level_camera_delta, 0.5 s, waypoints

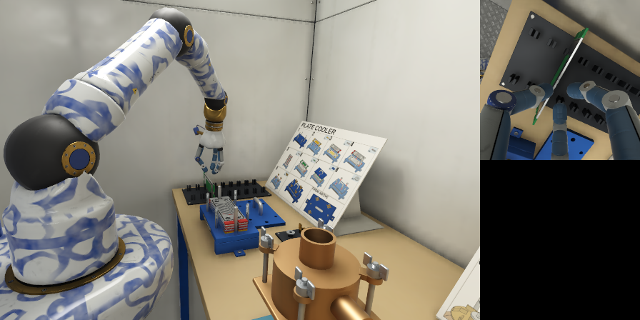R -98 278 951, -9 98 16, 95 3 31, 20, tips 0 -18 146, 16 9 146, -16 9 147. Base. Camera 1232, 1 25 97, 100 -2 0

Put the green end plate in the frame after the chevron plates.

R494540508504499498499t500501500i500501500m500500500 B500500500
